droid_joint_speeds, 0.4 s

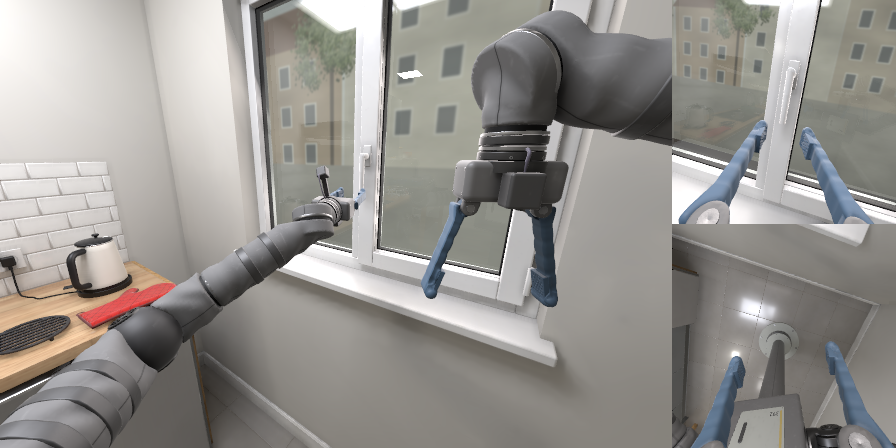R joints 134 34 -94 94 -102 136 -166, 425 -143 1306, 0 0 -100, 0 -100 0, 124. L joints 85 20 -61 74 22 -46 69, 851 61 1360, 96 -25 10, -25 -97 0, 52. Camera 113 12 1475, 96 12 -27, 13 -99 0

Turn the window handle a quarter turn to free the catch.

[0.00, 0.00, 0.00, 0.00, 0.00, 0.00, 0.00, 0.00, 0.05, -0.31, 0.01, -0.79, -0.42, 0.78, -0.12, 0.58]
